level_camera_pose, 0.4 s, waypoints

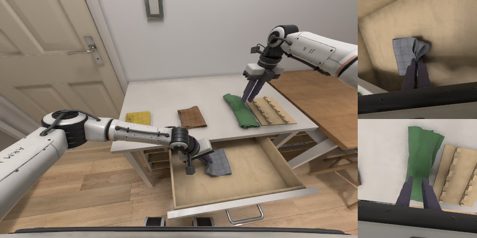R 332 368 459, -2 100 0, 99 2 11, 24. L 140 545 227, 54 84 7, -83 54 -11, 4. Base. Head 0 48. Camera 1258, 0 74 67, 100 0 0
R583592365498600500599502511024 L535636307554584507417554489004 B500500500 E500500

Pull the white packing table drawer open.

R583592365499600500599501512024 L535636307554584507417555489022 B499500500
